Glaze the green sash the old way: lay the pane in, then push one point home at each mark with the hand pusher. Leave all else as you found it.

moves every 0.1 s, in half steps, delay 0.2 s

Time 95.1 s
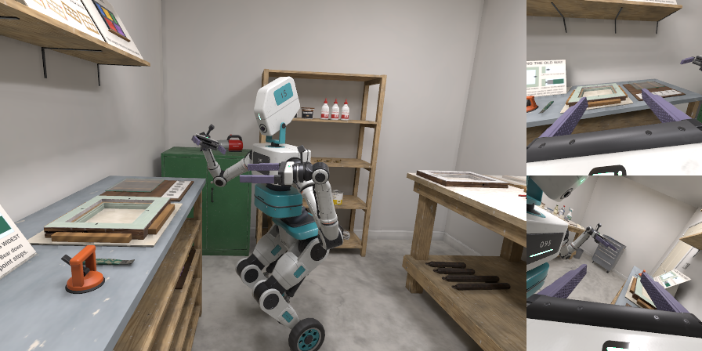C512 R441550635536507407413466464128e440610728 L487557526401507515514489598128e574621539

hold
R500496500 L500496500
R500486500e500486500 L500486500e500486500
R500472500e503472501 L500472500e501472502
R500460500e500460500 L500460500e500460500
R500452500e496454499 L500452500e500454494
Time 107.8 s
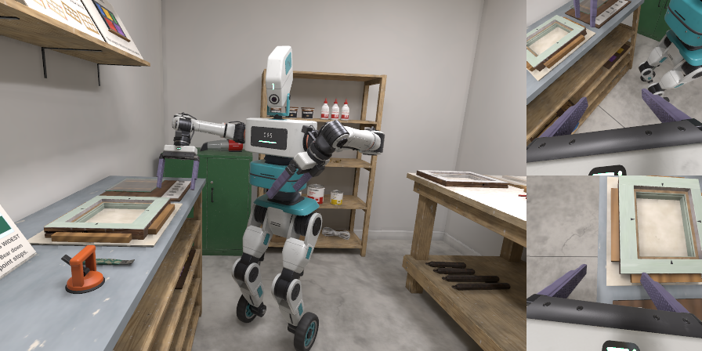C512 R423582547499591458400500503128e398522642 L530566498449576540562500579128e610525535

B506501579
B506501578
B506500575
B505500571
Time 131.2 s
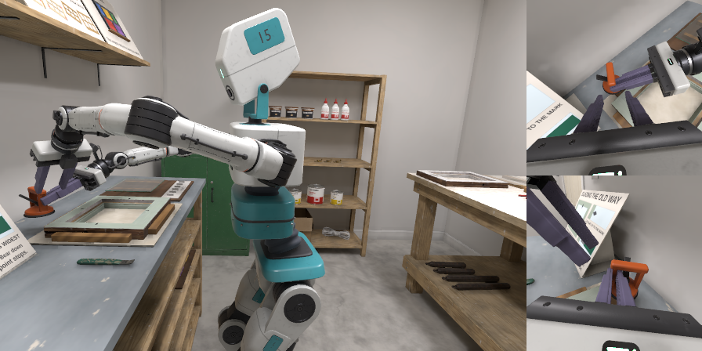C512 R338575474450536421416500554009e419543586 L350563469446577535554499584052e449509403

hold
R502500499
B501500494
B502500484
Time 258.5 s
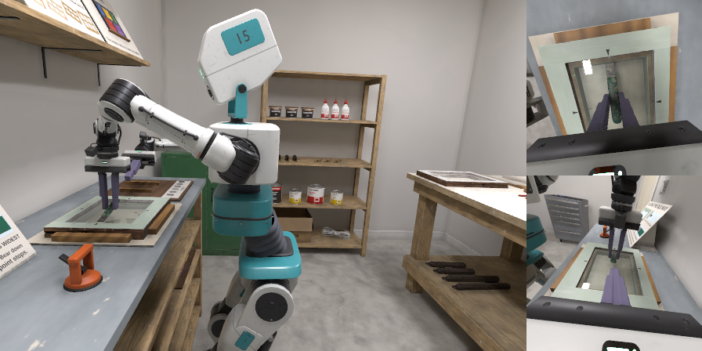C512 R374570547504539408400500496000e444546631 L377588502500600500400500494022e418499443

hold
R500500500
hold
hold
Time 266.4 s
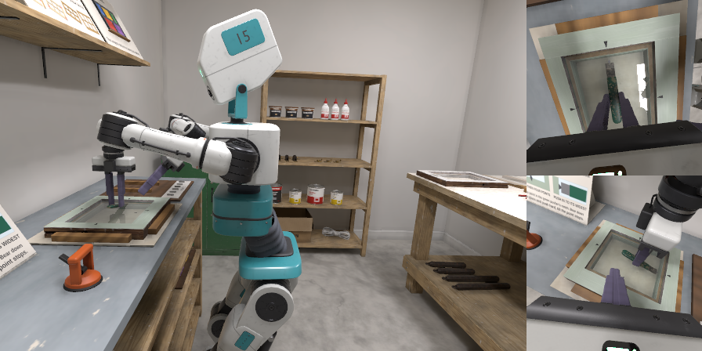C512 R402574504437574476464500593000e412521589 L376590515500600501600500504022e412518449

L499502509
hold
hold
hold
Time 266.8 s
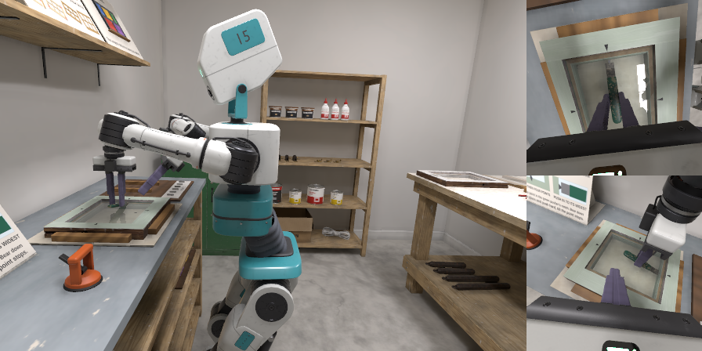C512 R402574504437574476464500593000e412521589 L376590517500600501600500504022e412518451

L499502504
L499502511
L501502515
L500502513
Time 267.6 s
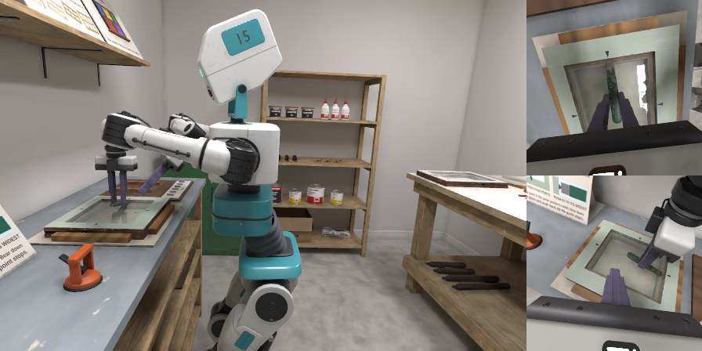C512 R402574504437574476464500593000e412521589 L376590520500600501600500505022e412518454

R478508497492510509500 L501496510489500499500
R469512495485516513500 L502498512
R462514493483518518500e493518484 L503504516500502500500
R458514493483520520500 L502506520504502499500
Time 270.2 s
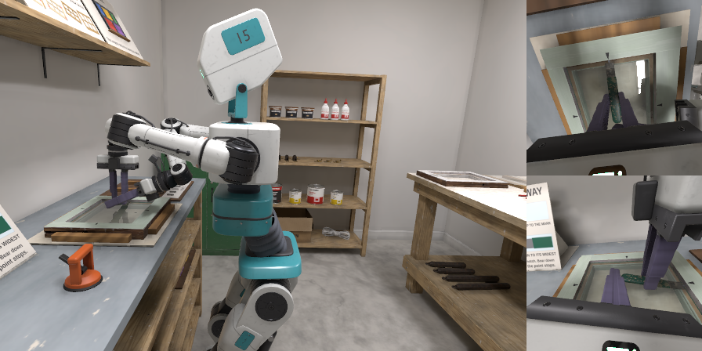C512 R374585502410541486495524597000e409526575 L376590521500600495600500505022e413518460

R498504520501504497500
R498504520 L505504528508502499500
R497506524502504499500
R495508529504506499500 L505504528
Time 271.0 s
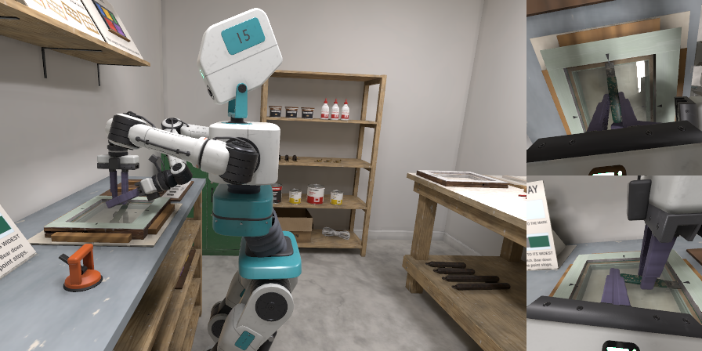C512 R374586504410542486496524597000e409526578 L376590522500600495600500505022e413518460

hold
R493510538 L506504525
R493512542506510498500
R492512545506512498500
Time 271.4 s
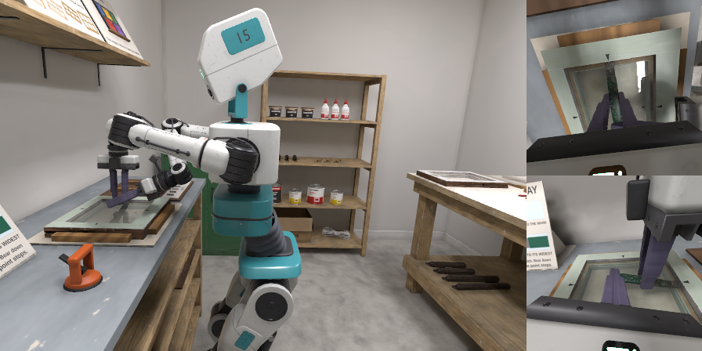C512 R374586504410542486496524597000e409526578 L376590522500600495600500505022e413518461

R490514547 L504504526
R490514547
R492514547507514496500
hold
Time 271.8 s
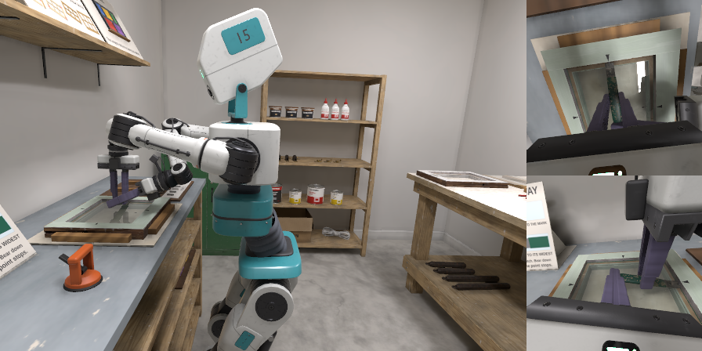C512 R374586505410541486496524597000e409526579 L376590522500600496600500505022e413518461

hold
R492510532504508501500
R495506516503504501500e499498492 L504504524
R496502501502502499500e499494484 L504504511504502499500
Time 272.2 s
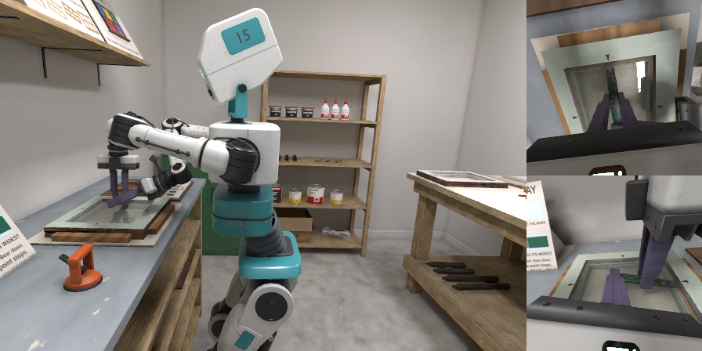C512 R374585505410541486496524597000e409526579 L376590522500600496600500505022e413518461

R502494487502500499500e498498480 L501502497499500498500
R518484479e496492474 L501502497
R539476477502498499500e499474465 L503502495
R549476484506492494500e506452473 L502498487
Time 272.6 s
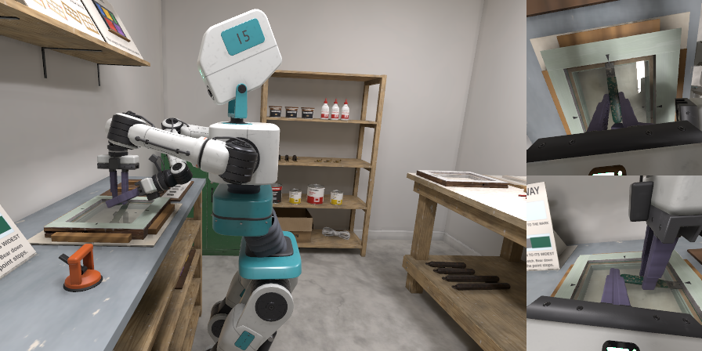C512 R375584502410541485495524597000e409525575 L376590522500600495600500505022e412518459

R549480495513486487500e510448499 L500492481
R546482504517482482500e514454523 L501492489
R543484509518482479500e514458537
R544486511518480479500 L499500503
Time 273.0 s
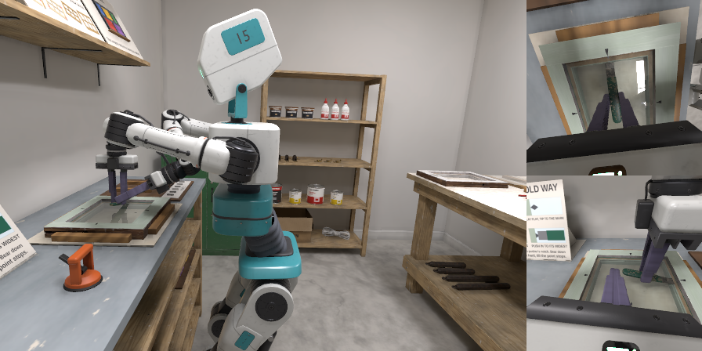C512 R386579500416550481487516598000e411514574 L376589519501600495600500505022e412517456

R544486511518478479500e517476545 L499500503
R544486511518478479500
R543486509518480479500
R536488507515484482500
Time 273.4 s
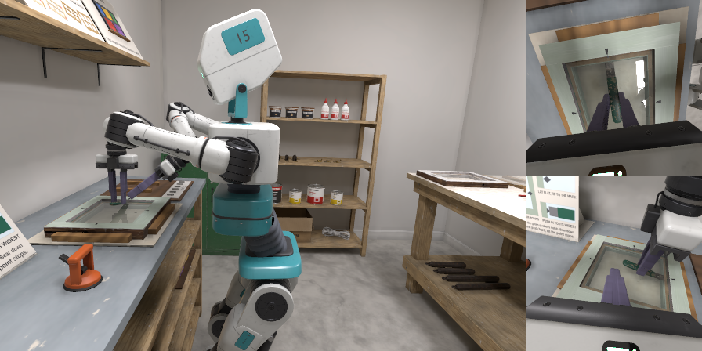C512 R396576503428566477473505596000e414508584 L376589519501600495600500505022e412517457

R527492506511488488500
R514496504506494494500
R504500501501498497500
hold
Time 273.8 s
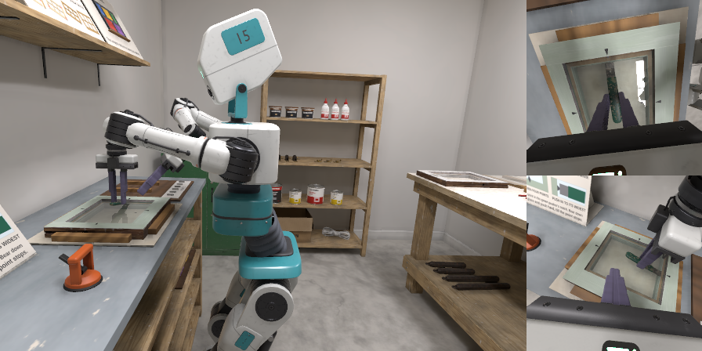C512 R402574504437574476465500594000e417504587 L376589519501600495600500505022e412517457

hold
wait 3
R499500498
hold
hold
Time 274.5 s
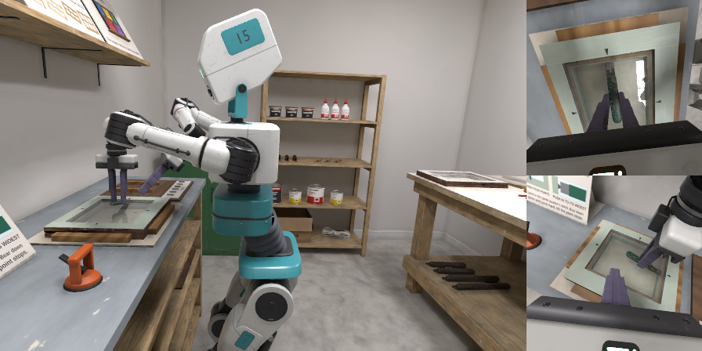C512 R402574504437574476464500593000e417504588 L376589519501600495600500505022e412517457

hold
R504502513503492497500
R509502527504484492500
R511500541505478490500
R514502550508474487500 L500496500
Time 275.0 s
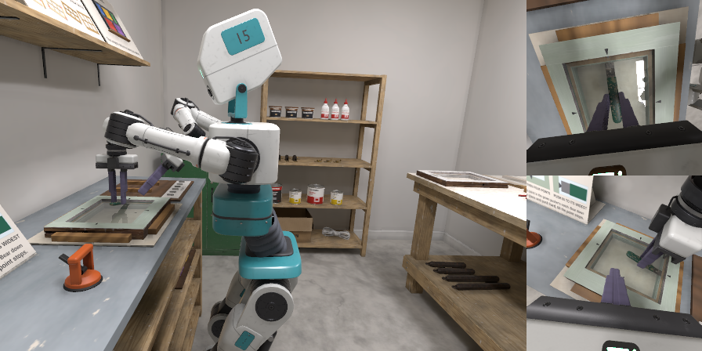C512 R402574506440576475461499592000e419505594 L376589519501600495600500505022e412517457

R516502554508472487500 L499478496500502500500
R516502554508470487500 L498462494500508500500
R511502553508470487500e560522581 L496470493500530500500
R505502553505472490500e564526574 L495486491500552500500
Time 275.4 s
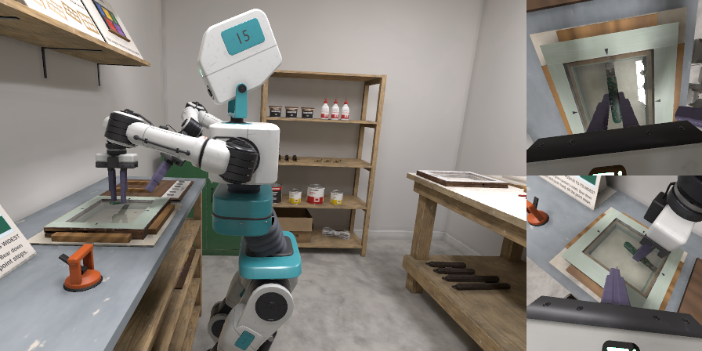C512 R405574517453582468443499582000e429510615 L376586518500600495600500503022e413515456

R494500552496472499500e579544580 L494496489500560500500
R487500551486472509500 L494498489500560500500
R483500552483474512500 L494500489500560500500
R479500551483474512500 L492500488500560500500
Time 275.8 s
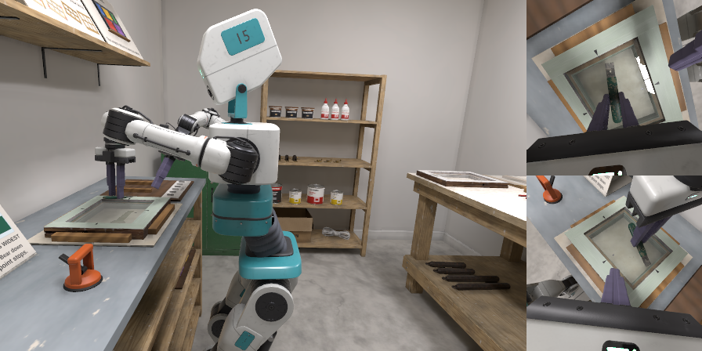C512 R405574528464583458426502567000e447520633 L375583516498600496594500466022e412515453

R474498549485474511500 L491500486500560500500e499498485
R473498547485474513500 L493500485498560501500
R471498539483474514500 L494500487498560501500
R466496530483474514500 L494500489500560500500
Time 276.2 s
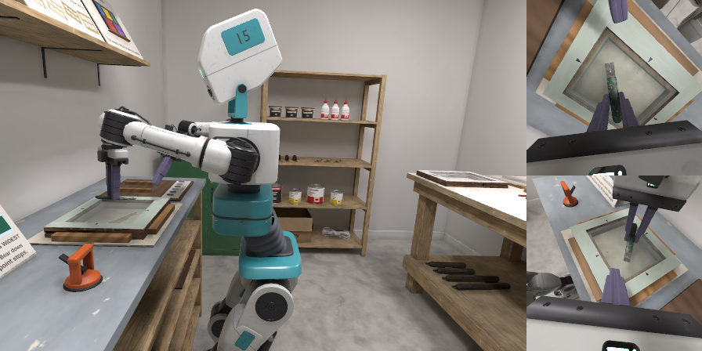C512 R400574540467574441414503551000e467530642 L373583514497600497568500427022e412515449

R456496521486472515500 L494502487500560500500
R447496511486472515500 L494504489500560500500
R438496497486472515500 L493510492499550498500
R432494486489474516500 L495516491499538498500
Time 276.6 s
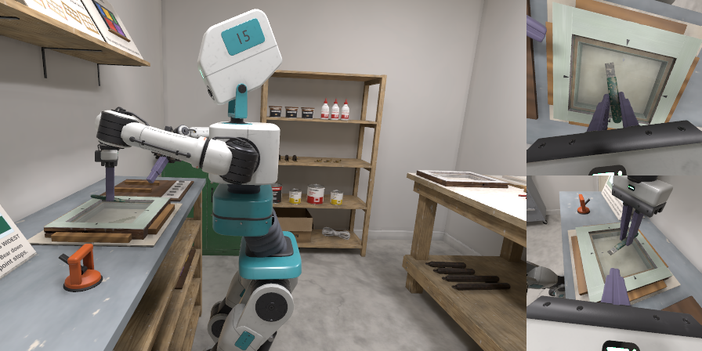C512 R392573546473562426406498533000e467532642 L372583511495600499528500404022e412517446

R428494479489474518500 L498524494500520500500
R427494477487474517500e420508467 L499526498
R428494479487474517500e419508459
R431496481489474516500e419514451 L500504500500500500500
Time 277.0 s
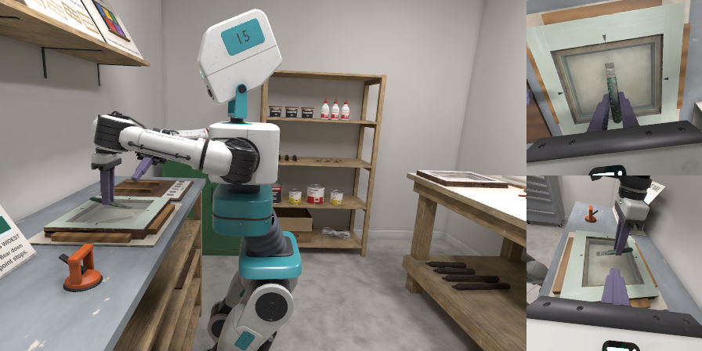C512 R376572542483551416401489513000e450534636 L371587510495600500505500400022e411520444

R442496483490480514500e432520453
R456496487493486511500
R477498495496494506500
hold
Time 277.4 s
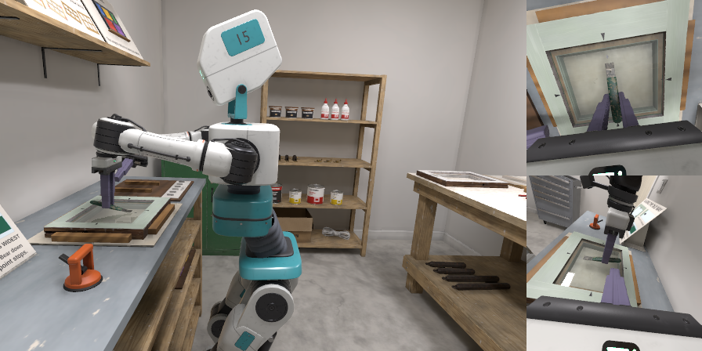C512 R363571538495542410402480496000e435537626 L371588510495600500505500400022e411520444

hold
hold
hold
hold
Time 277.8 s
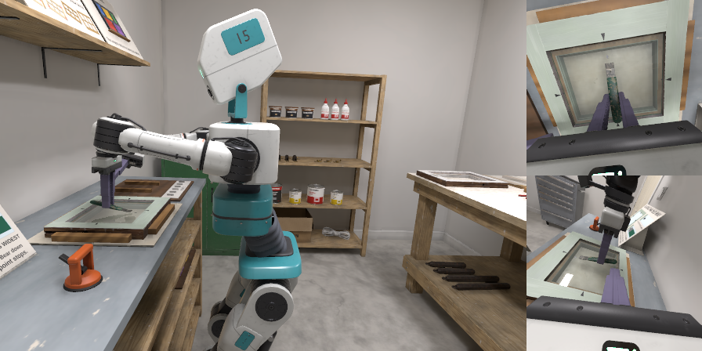C512 R361571538495541409403478495000e434538625 L371588510495600500505500400022e411520444

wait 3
L503504503
L506510504
L508510504
L507506502
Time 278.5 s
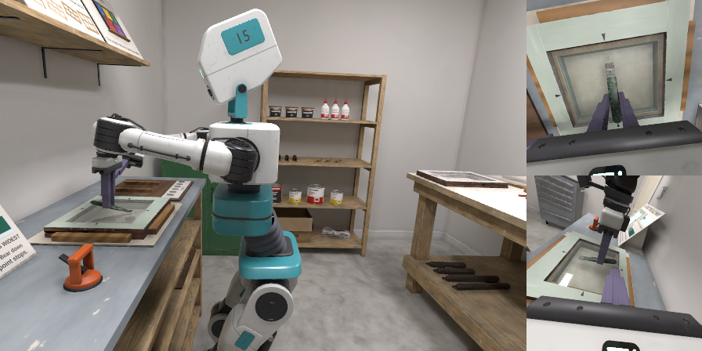C512 R361571538495541409403478495000e435538625 L372589510495600500505500400022e411520444

L504502499
hold
hold
hold
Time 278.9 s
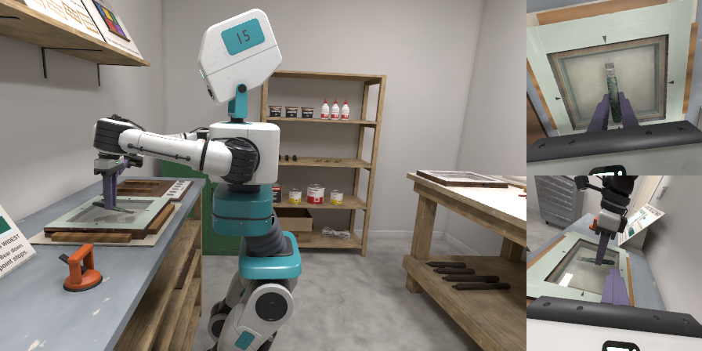C512 R361571538495541409403478495000e435538625 L373590510496600500505500400022e411521444

hold
L500502500
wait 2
L502502499
L504502499
L504502501
L504502501
L504502501
L504502501
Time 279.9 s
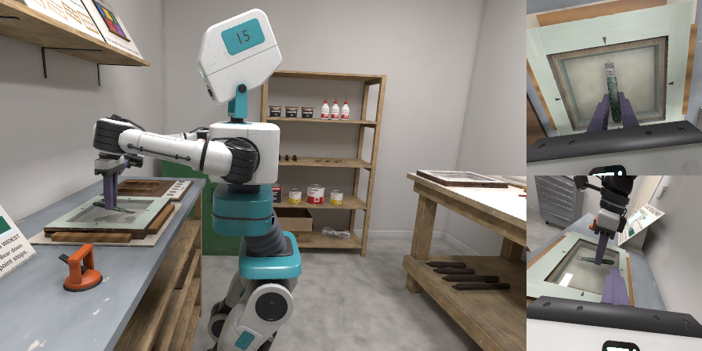C512 R361571538495541409403478495000e435538625 L373590510496600500505500400022e411521444

L506502500
L506502500
L507502502
L509502501
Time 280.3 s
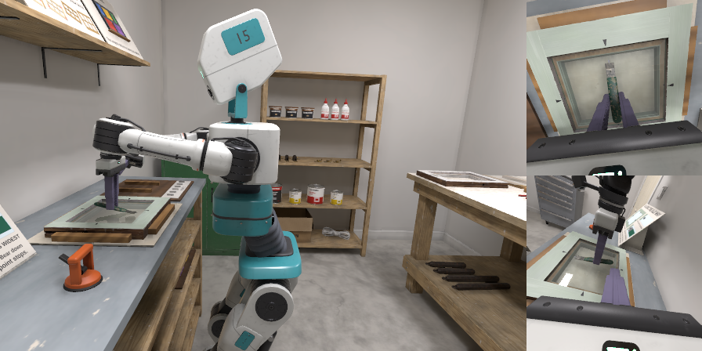C512 R361571538495541409403478495000e435538625 L375590510496600500505500400022e411520443

L509502501
L508502499
hold
hold
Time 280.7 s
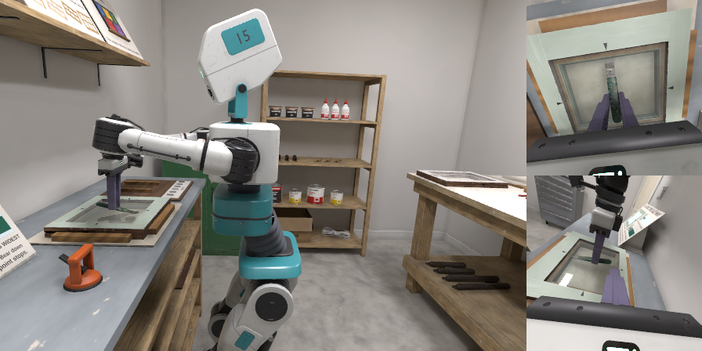C512 R361571538495541409403478495000e435538625 L376590510496600500505500400022e411520442

hold
L507500502
L511500503
L513500500
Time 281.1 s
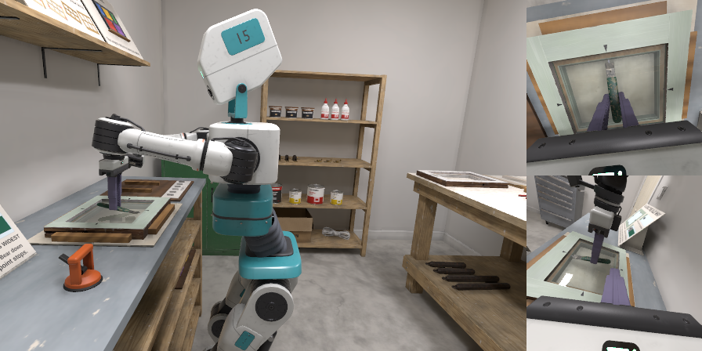C512 R361571538495541409403478495000e435538625 L377590510496600500505500400022e411520442

L513502500
hold
L502502499
hold
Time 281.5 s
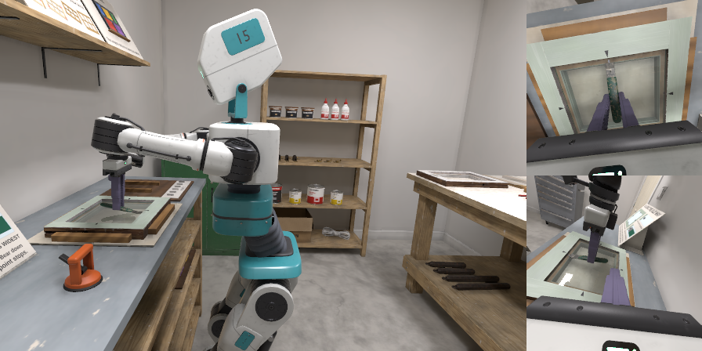C512 R361571538495541409403478495000e435538625 L380590510496600500505500400022e411520441

hold
R498510480 L504500501499502504500
R497520459 L509498501
R498530437 L513502500
R498538423502500499500 L518506503501500496500
R499540418 L522510503500502494500
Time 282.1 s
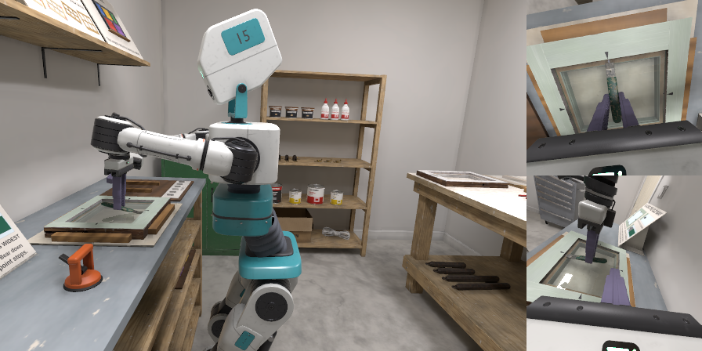C512 R360574532495541409403478495000e432540622 L380590510493600500505500400022e411519440

R499538420 L525510506500502494500
R504532434 L525510506
R507524449 L525508505499502492500
R510518465e489502487 L525508505
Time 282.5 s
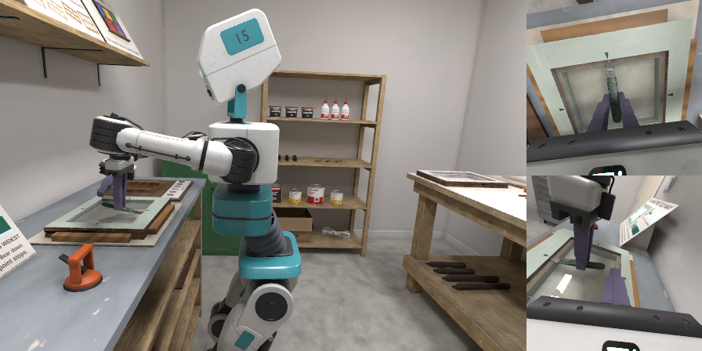C512 R360583514496542409402479495000e425544615 L381590510493600500505500400022e411519440

R507512477
R504502486
hold
R503498501
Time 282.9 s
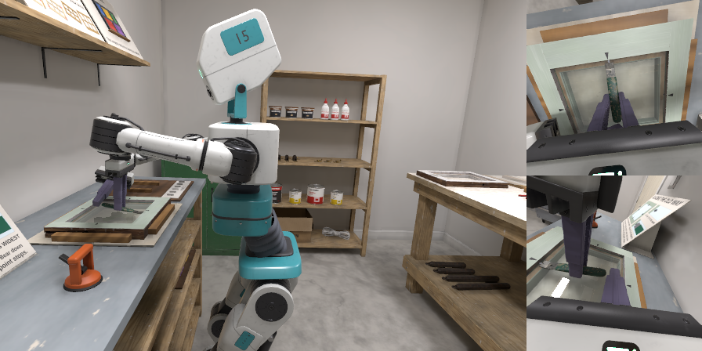C512 R361587507496542409402479495000e424544612 L381590510493600500505500400022e411519440

hold
hold
hold
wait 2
R504496501
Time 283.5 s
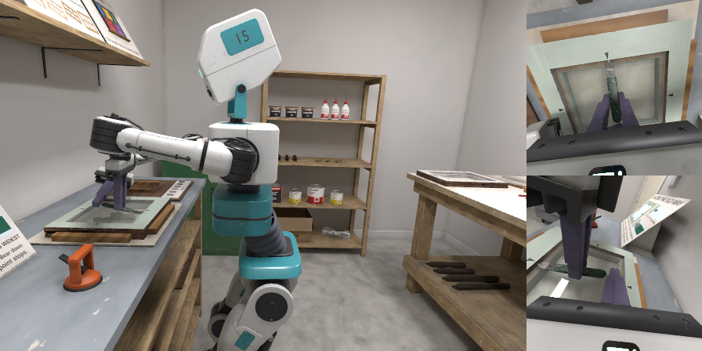C512 R361587507495542409402479495000e424544612 L381590510493600500505500400022e411519440

hold
hold
hold
R510500499500498500500 L525508506
